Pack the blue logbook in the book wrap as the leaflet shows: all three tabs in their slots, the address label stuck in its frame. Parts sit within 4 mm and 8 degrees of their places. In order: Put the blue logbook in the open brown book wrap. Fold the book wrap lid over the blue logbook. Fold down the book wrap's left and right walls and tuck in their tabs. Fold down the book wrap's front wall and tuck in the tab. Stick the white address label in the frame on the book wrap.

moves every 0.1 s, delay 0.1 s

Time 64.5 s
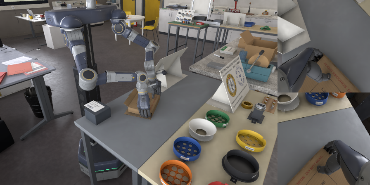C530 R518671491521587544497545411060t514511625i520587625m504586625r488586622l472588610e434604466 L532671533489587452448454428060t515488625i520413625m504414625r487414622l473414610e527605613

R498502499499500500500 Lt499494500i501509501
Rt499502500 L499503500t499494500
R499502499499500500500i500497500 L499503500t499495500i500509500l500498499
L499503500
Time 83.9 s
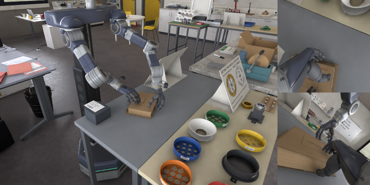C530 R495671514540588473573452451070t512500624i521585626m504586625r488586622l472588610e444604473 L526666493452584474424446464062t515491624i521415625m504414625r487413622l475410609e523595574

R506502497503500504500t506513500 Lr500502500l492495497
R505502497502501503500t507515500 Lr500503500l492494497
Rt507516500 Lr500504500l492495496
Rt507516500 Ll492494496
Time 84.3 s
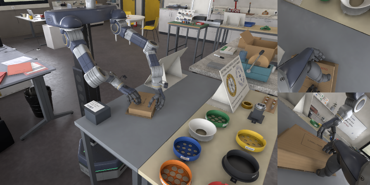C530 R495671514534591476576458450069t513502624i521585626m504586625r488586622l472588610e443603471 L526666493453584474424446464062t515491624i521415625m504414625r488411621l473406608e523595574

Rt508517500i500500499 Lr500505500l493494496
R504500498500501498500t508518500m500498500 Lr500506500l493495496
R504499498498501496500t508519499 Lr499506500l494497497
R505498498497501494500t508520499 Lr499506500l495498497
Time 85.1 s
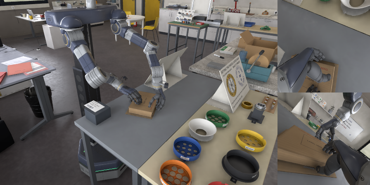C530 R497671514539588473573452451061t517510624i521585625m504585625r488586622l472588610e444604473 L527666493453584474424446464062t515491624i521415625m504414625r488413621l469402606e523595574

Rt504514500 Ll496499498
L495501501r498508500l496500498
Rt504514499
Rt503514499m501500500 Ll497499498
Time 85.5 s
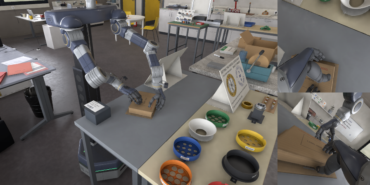C530 R497671513539588473573452451061t517509625i521585625m503584626r488586622l472588610e444604473 L526666493453584474424446464062t515491624i521415625m504414625r488413621l469402606e523595574

Ll497503500
R504499498501501501500m501501500 Lr498509501l498505501
R503499498502500503500 Ll499506502
R502500498502500502500t503513499 Ll499506502
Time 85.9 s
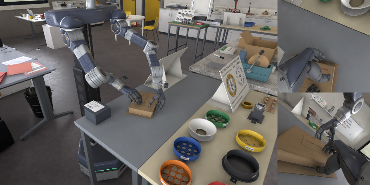C530 R497671514538589474574454450061t516509625i521585625m504585625r488586622l472588610e444604473 L527666493453584474424446464062t515491624i521415625m504414625r488413622l468403604e523595574

R501501499 Lr498508500l499507503
L494501500l499507503
R500501499t502512499m500499501 Lr498507499l499508503
R499500500 L494500500500499502500
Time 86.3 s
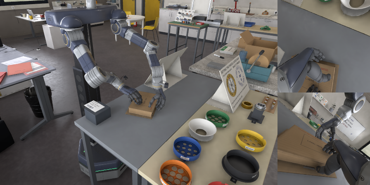C530 R497671514537590475574455450062t516510624i521586625m504586625r488586622l472588610e443603472 L527666493453584474423446464062t515491624i521415625m504414625r488415622l468406606e523595574

R499500500m500498501 Ll499508503
R499500500t501511500 Ll499508503
R499500500t501510500m500497501 Lr499504499l500509503
R498501500t501509500e502498500
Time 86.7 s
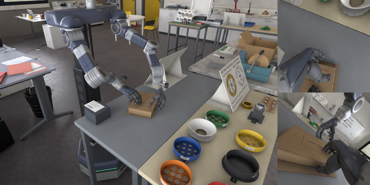C530 R496671514537589475574455450061t516511624i521586625m504587625r488586622l472588610e443604472 L527666493452584474424446465062t515491624i521415625m504414625r487417622l468408607e523595574

R498501500t501508499m500496500 Lr499502500l500509502
R498501500t501507499m500495500 L495501499r499501500l500509502
R498501500t501506499m500494500 Lr499500500l500509502
R498501500t500505500 L496500499r500499500l500509502
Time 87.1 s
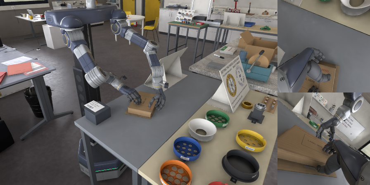C530 R495671514537589475574455450060t516512624i521586625m504588626r488586622l472588610e444604472 L527666493452584475424446464062t515491624i521415625m504414625r486419621l470413609e523595574

R498501501m501493500 Lr500498500l500510502
R498501501t500504500m501492500 Lr501496500l500509502
Rt500503500 Ll500507501
L496500500r501498500l501505501
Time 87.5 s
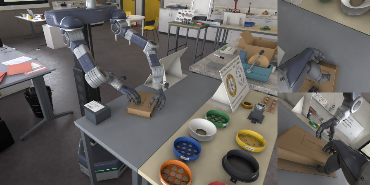C530 R495671514537589474574455450060t516512625i521586625m504588626r488586622l472588610e443604472 L527666493452584474424446464062t515491624i521415625m504414625r486416621l471416610e523595574

Rt500502500m501491499
Ll501503500
R499501501500500500500t499501500m501490499 Ll500501500
R498501501 L498500499
R497501501500500500500t499501500
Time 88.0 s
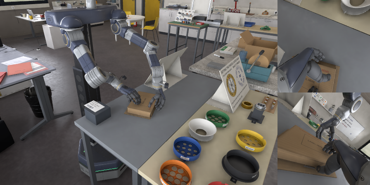C530 R495671514537589474574454450061t516511625i521586625m504586626r488586622l472588610e443604472 L526667493452584474424445464062t515491624i521415625m504414625r487415621l474417610e523595574

R497501502t499500500m500492499 L499500500l499500500
R497502502500500500500
R497502501500500499500t500498500 L500500500l500499500
R497501501t500498500
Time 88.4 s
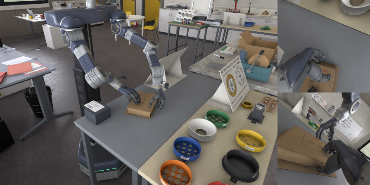C530 R494671514539588473573453451060t515511625i521586625m505584625r488586622l472588610e443605473 L526667493452584474425445464062t515491624i521415625m504414625r487415621l473416610e522595573

Ll501499499
Ll500498499
Rm499496499 Ll500497499
Ll499497500
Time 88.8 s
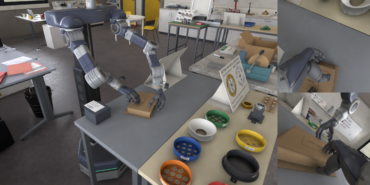C530 R494671514539588473573452451060t515509625i521586625m505582625r488586622l472588610e443605473 L526667492452583474425445464062t515491624i521415625m504414625r487415621l474415609e522595573

Rm499497500 Ll499498500
Rm500498500
R500502500502500503500m500499500 L500499501
R500503499504500506500
R500504499505500507500m500500501
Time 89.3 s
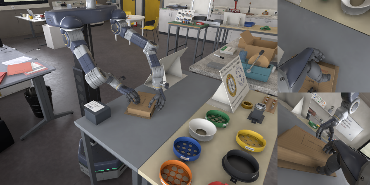C530 R494671514538589474573454450060t515509625i521586625m504582624r488586622l472588610e443605473 L527667492452583474425445464062t515491624i521415625m504414625r487415621l473412609e522595573

R500505500504500505500
Rm500501502
R500505499502500503500
Rm500501503
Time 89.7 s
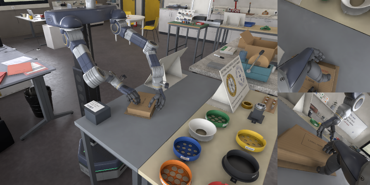C530 R494671515533591477576460449061t514509625i521586625m504584624r488586622l472588610e442603471 L527667493452583474425445464062t515491624i521415625m504414625r487415621l473412609e522595573

R500505499501500501500
R498501501497500495500m500502503
R496498502494500490500e506508511
R497497502495500493500 L500499500
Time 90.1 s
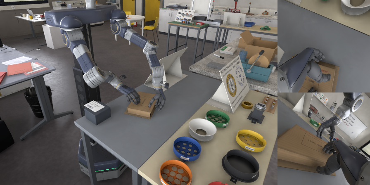C530 R493671515538589474573454450062t514509625i521586625m504585626r488586622l472588610e443605473 L527667492452583474425445464062t515491624i521415625m504414625r487415621l473412609e522595573

Rm500500499
hold
R498499501
R499499500
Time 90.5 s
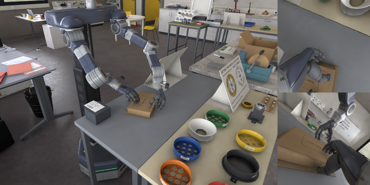C530 R493670515542586471571449452062t514509625i521586625m504585626r488586622l472588610e444606474 L527666492452583474425445464062t515491624i521415625m504414625r487415621l473412609e522595573

R504500499501501501500 L498500502
R508500498501502501500 L496500503
R503499500501501501500 L495500505500499500500
R497499505t501501500 L494499508500498500500
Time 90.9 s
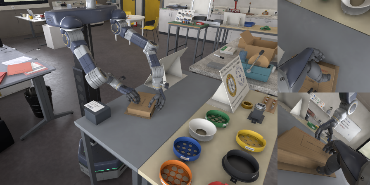C530 R495670514540587472571451450063t514508625i521586625m504585626r488586622l472588610e444605474 L526667493452583474425445464062t515491624i521415625m504414625r487415621l473412609e523595574

R492500509500499501500 L492500514500497500500
R488500513500498501500 L489500519500496500500l497501501
R484499516 L486499523500495500500
R483499518501498500500t502501500 L485500525500495500500l496501500e506506522
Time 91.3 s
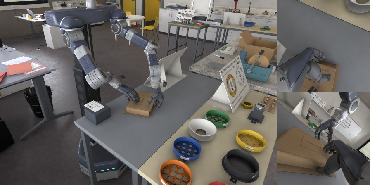C530 R491670518539588473573452451063t514508625i521586625m504585626r488586622l472588610e443608476 L523666499454584471426445460062t515491624i521415625m504414625r487414621l475411609e525598582

R483500518501498501500t502502500 L485500526500495501500e506506522
R483500517500498501500 L485500525500494501500l496501500e504508522
R485500515500498501500 L486501523500495501500l495499500e502508519
R487500513 L488501520500495500500l494498499
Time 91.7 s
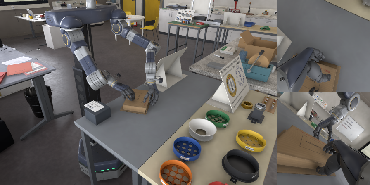C530 R484670525539589475575454452063t515508624i521586625m504585626r488586622l472588610e444611478 L518666508456584468429445455062t515491624i521415625m504414625r487414621l475415610e527600590

R490500510500499500500 L490501515
R493500507500499500500 L493501510500498501500l493497498
Rt501503500 L496501505l494497498
R499500501 Ll494496498
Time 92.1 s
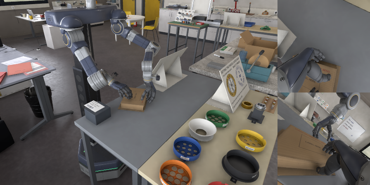C530 R480670530539589476576454454063t515508624i521586625m504585626r488586622l472588610e443614481 L514666515457584466432445452062t515491624i521415625m504414625r487414621l474415610e528602596

Ll494495497
Ll493494497
R499497500501500501500e503495497 L499498500l493494496
R498482494505501508500t501503500e501483483 L503482494500501500500l494497497
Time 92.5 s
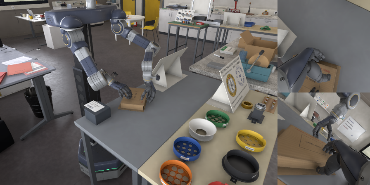C530 R480670529539589476576455454063t515508624i521586625m504585626r488586622l472588610e444613481 L514666515457584466432445452062t515491624i521415625m504414625r487414621l472410608e528602596

R497466487509501514500t500502500i500498501r500497500l500498500 L506465488500503499500r500502500l498502500
R496462477508501512500t500506500i500496501m500498500r500493500l500494500 L500462488502505494500t500495500i500503500m500501500l503505503
R497465467505502508500t500512499i500492500m500496499r500495500 L490468490504507488500t501490500i500505500m500503500r500503500l504507503e504475475
R495471460503503504500t501521497i500488499m500493499 L485477492505508483500t500498500i500501500m500501500l503506502
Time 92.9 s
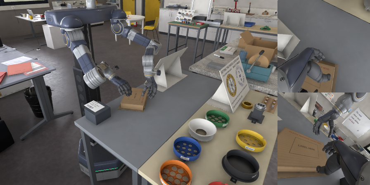C530 R478657522523596485581473448056t515513624i521583626m504584626r488581622l472583610e438599465 L515653511460587471426451455058t515489624i521416625m504415625r487416621l470411608e530593588

R493476457501503501500t499503500i500495500m500495500r500496500l500497499e469455465 L484484493505509481500t500490499i500506500m500505500r500504500l502506500
R493478457499503500500t499496501i500499500m500496500 L482488494506510481500t500501500i500503500m500503500l501503500
R493477457499503500500t499499501i500498500m500499500r500493500l500494500 L482490494506510481500t500496500i500503500m500502500r500504500l500504500
R493477456500503500500t501513498i500492499m500498500e454448481 L483491494506510481500t501488498i500507499m500504499
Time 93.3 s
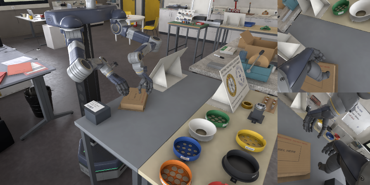C530 R476646503520597486579475444042t515520624i521575625m504578625r488577622l472579609e422579452 L508647508484597483409478464047t515483624i521421625m504419625r487420621l473418609e526586574

R493478456500503499500t500503500i500495500m500496500r500495500l500494500e452445487 L483492495506510480500t500498500i500504500m500505500r500504500l500504500
R493478456500503499500t500500501i500497500m500496500r500496500l500495500e450447496 L482492495506511480500
R493479460499503500500m500496500l500497500e454454502 L482493495505510482500t499506501m500503500
R496486476499502500500m500496500e462485503 L489496498503506489500
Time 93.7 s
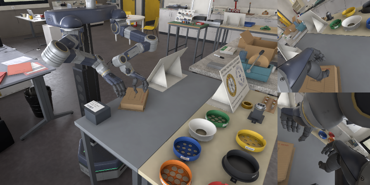C530 R473638485520597485577475441032t515526624i521569625m504574625r488571622l472572609e405561448 L503644506508599491403506477039t515478624i521425625m504424625r487424621l473422609e520582563

Rm500496500e471519502
Rt500504499i500499500m501500500e475532501
Rt501509498i500496500m500499500e476535504
Rt500499500i500500501m500498500e477536507
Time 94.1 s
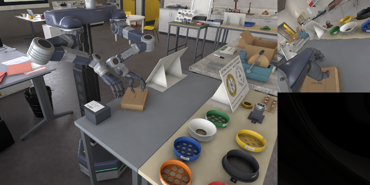C530 R472634478520597484576475440029t515526624i521569625m504570625r488569622l472571609e391563450 L500643505518598494403516482041t515481624i521425625m505425625r487424621l473423609e516581558

Ri500501500e477536509
Re478535511
R498496496t500502500i500497500m500496500r500496500l500496500e479525513 L497498501500502498500t500499500i500501500m499500500r500502500l500502500
R497488478500502500500t500506499i500496500m500499500 L490497498502507490500t500493499i500504499m500501500
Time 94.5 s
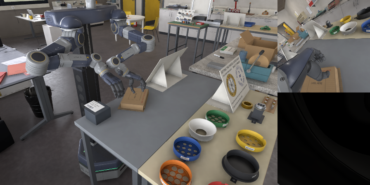C530 R472634478520597484576475440028t515526624i521568625m504569625r488569622l472571609e381579454 L500643505518598494403516482041t515481624i521425625m505425625r487424621l473423609e516581558

R495481462500503500500t500501500i500499500l500498500 L482496496503511484500t500497500i500503500m500503500r500503500l500503500e476486475
R492478456500503499500t500503500i500496500m500496500r500496500l500496500 L478496495502513482500t501493499i500504500m500502500e471479472
R492477456500503499500t500503500i500495500r500495500l500495500 L478497494501515482500t500501500i500499500m500500501r500501500e470486476
R493476457500503499500m500496500r500495500l500494500 L477498495501516483500t500498500i500501500m500501500r500502500l500502500e471495481
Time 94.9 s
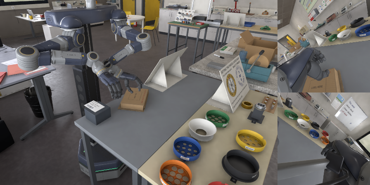C530 R469626461519597484573475437020t515530624i521564625m504565625r488564622l472566609e367566459 L493641502539592492408539500032t515475624i521430625m504427625r487428621l473426609e504575547

R494477458499503500500t500503500i500495500m500496500r500495500l500494500 L478499496500516484500t500492498i500505499m500503499r500502500e471500484
R494477457499503500500t500503500i500495500m500496500r500495500l500494500 L478501496499517485500t500501500i500499500m500501500e474499487
R495480462500503499500t500503500i500495500m500496500r500495500l501494500 L477502495499518487500t500494499i500503500m500502500e473499488
R496488480t500503500i500494500m500496500r500495500l501494500 L476503494498519488500t500505501i500498500m500499500
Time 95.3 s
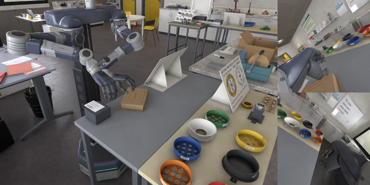C530 R467616441519597482570474434010t515534624i521557626m504560625r488557622l472558609e362551463 L484641499556580479423560522028t515473623i521430625m504429625r487429621l473427609e492574541

R498496496t500503500i500494500m500496500r500495500 L476504494497520489500t500498500i500502500m500501500r500501500l500501500
Rt500503500m500495500r500496500 L476505495496520490500t500504501i500499500m500501500
Rt500504500m500495500 L479504497497518492500t500503501
Rt500504500m500495500 L489502499498510495500e489500497
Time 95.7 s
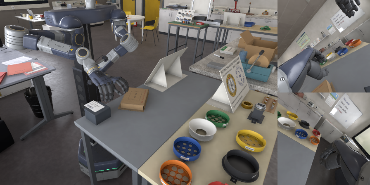C530 R466615438519597482570474433002t515537624i521552626m504555625r488552622l473553609e362550463 L475642495560570460441572538027t515473624i521431625m504429625r487430621l473428609e485576539

Rt500504500m500497500 L497500500499503499500
R500499501t500504500
Rt500508497i500495498m500498499
Rt502517493i499489496m500495498 L500500502
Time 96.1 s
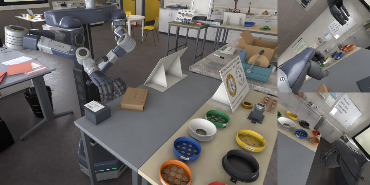C530 R466615438519597482570474433000t515540625i521552626m504550625r488551622l473553609e362550463 L472642494558567454448574542030t515476624i521431625m504430625r487430621l473428609e482576538

Rt503527487i498484493m500493496
R500499503t504528486i498483492m501493496 L501500502
L501500502
Rt504522488
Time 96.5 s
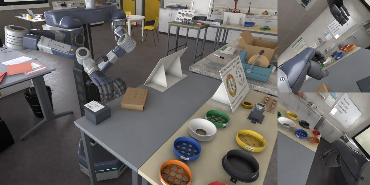C530 R466615438519597482569474433000t514548622i524549625m504548624r488551622l473553609e362550463 L472643494558567454448574542030t515476625i521431625m504430625r487430621l473428609e482576538

hold
hold
B499500500
B492497499
R499499502 B480493498
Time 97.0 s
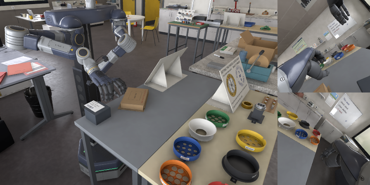C530 R466615438519597482570474433000t514548622i521552626m505549625r488551622l473553609e362550463 L472643495558567454448574542030t515476625i521431625m504430625r487430621l473428609e482576538

B468488497
B458484496
L494498503500500499500 B450482496
B445480495
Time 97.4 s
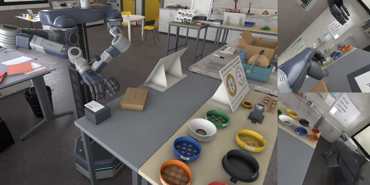C530 R448615442519597482569474432000t514548622i521552626m505549625r488551622l473553609e340550470 L455643498558567453448574542030t515476625i521431625m504430625r487430621l473428609e462576542

B443479495
B443479495
B446480495
B452482496
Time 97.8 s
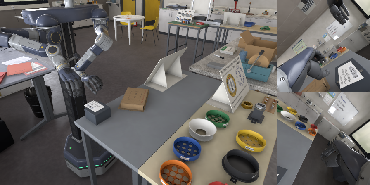C530 R420615448519597482568474431000t514548622i521552626m505549625r488551622l473553609e314550477 L427643504557567453449574543030t515476625i521431625m504430625r487430621l473428609e436576548

B460486496
B470489497
B482493498
hold
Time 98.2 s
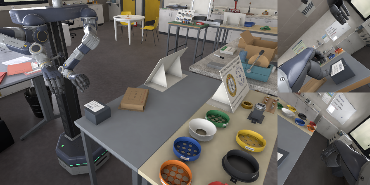C530 R402614453519596482567474431000t514548622i521552626m505549625r488551622l473553609e300550481 L410642509557567452450575544030t515476625i521431625m504430625r487430621l473428609e423576551

hold
hold
hold
hold
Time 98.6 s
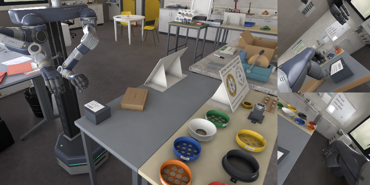C530 R402615453518597482567474430000t514548622i521552626m505549625r488551622l473553609e299550481 L410643508557567452449574544030t515476625i521431625m504430625r487430621l473428609e422576552

hold
hold
hold
hold
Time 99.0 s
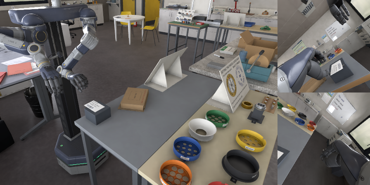C530 R401614453519597482567474430000t514548622i521552626m505549625r488551622l473553609e298550481 L409643509557567452450574544030t515476625i521431625m504430625r487430621l473428609e421576552

hold
L501519498498500498500
L502537495496500497500e492539507
L507540492495500496500e498547513
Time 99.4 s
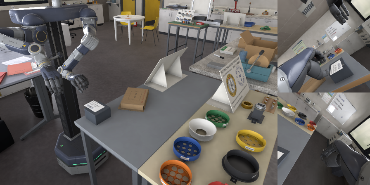C530 R402615453518597482567474430000t514548622i521552626m505549625r488551622l473553609e298550481 L410649507558565451451576542030t515476625i521431625m504430625r487430621l473428609e419584553

L511534490495500495500e500542515
L509520494497501496500e500525510
hold
hold
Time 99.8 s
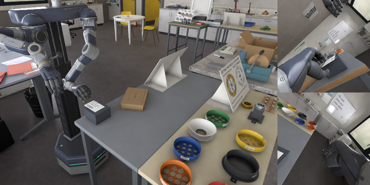C530 R402615453518597482567474430000t514548622i521552626m505549625r488551622l473553609e298550481 L414660504562559447456581538030t515476625i521431625m504430625r487430621l473428609e419596557

hold
hold
hold
L500500501
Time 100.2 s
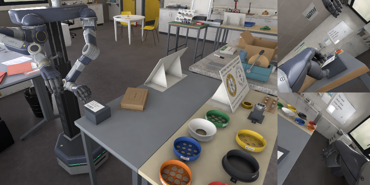C530 R402615453518597482567474430000t514548622i521552626m505549625r488551622l473553609e298550482 L414660504561559447456581538030t515476625i521431625m504430625r487430621l473428609e419596557

hold
hold
L499499501
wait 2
L508500494e507502503
